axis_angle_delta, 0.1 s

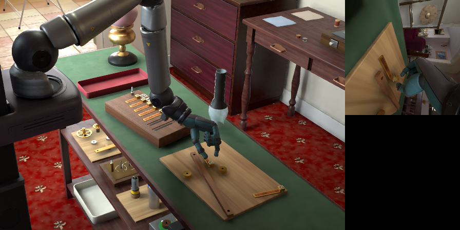R 512 -189 52, -17 -71 -68, 97 -23 0, 10, tips 15 29 124, 15 65 125, 6 43 74, -10 40 66, -22 39 60. Base. Camera -311 -1161 940, 49 71 -51, 83 -56 2

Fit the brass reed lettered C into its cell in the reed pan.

position: 0.1 -0.2 -1.7; rotation: 0.11 -0.40 0.91 0.1; gripper: 1.0; thumb: 0.0 0.0 0.0; index: 0.0 0.0 0.0; middle: 0.0 0.0 0.0; ring: 0.0 0.0 0.0; little: 0.0 0.0 0.0
base: 0.0 0.0 0.0
